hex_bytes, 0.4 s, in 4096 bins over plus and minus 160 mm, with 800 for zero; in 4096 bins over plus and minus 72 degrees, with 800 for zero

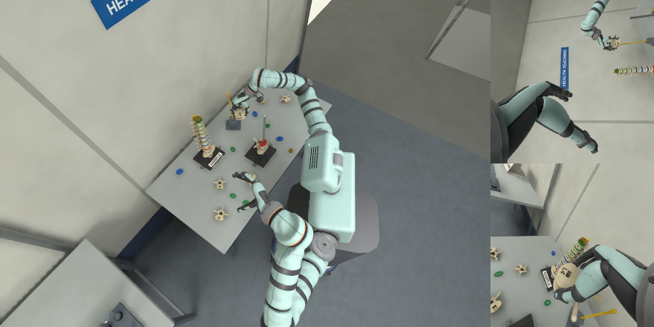R -60 921 740, 0 98 -22, -100 2 6, 29, tips 13 10 105, 13 66 105, 5 37 52. L -44 689 263, -80 56 21, 6 41 -91, 81, tips 13 10 103, 18 -89 104, 3 -90 105. Base. Camera 2056, -3 89 46, 100 4 0

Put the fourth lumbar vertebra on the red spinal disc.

7EF7FC800800800800D237F08017F58008008008008008008087EE7FE8008008000008008008008008008008008008006042317FE
